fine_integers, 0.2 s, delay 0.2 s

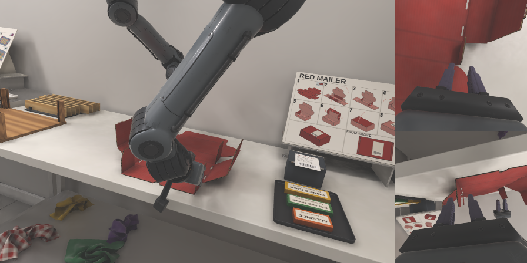R 30 -122 67, 84 -1 -55, 1 100 0, 33. L 365 117 86, -36 0 -93, 0 100 0, 33. Base. Camera -574 -298 398, 91 27 -31, 31 -94 11
3042,-12159,6712,104,21500,-36,3277,36460,11720,8606,-37,-27741,2,3307,0,0,0

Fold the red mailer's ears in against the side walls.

5627,-12780,5056,73,21435,-73,2377,35220,11015,5147,-38,-27855,-85,2307,9,-25,0
